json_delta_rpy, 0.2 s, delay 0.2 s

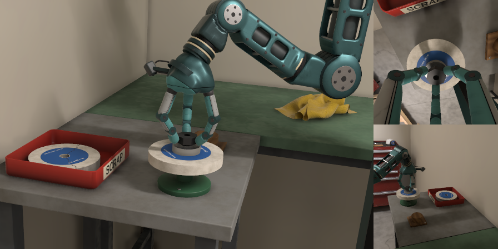R 382 98 110, 0 0 -100, -83 -56 0, 38, tips 0 -27 152, 24 14 152, -24 14 152. Base. Camera 365 1029 434, 2 -95 -31, -100 -4 6

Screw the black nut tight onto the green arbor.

{"arm": {"position": {"x": 0.0, "y": -0.4, "z": 0.1}, "rotation": {"roll": -0.2, "pitch": 0.4, "yaw": 16.9}, "grip": 0.33, "thumb": {"thumb_x": 0.0, "thumb_y": 0.0, "thumb_z": 1.0}, "middle": {"middle_x": -1.4, "middle_y": 1.2, "middle_z": 0.0}}}
